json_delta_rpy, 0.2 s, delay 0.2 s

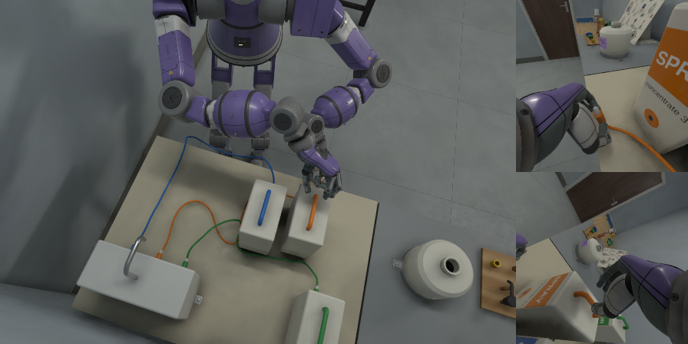R 558 224 1045, 54 -2 -84, 22 97 12, 31, tips 15 24 125, 24 70 125, 6 70 125, -10 41 66. L 445 281 810, 46 -20 -86, -22 -97 11, 3, tips 19 -33 107, 19 -57 107, 6 -45 63, -10 -43 56. Base. Camera 873 40 1840, -41 3 -91, -4 100 5

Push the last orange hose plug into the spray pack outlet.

{"left": {"position": {"x": 8.3, "y": 6.3, "z": -0.5}, "rotation": {"roll": 1.3, "pitch": 0.5, "yaw": -8.0}, "grip": 0.00}}
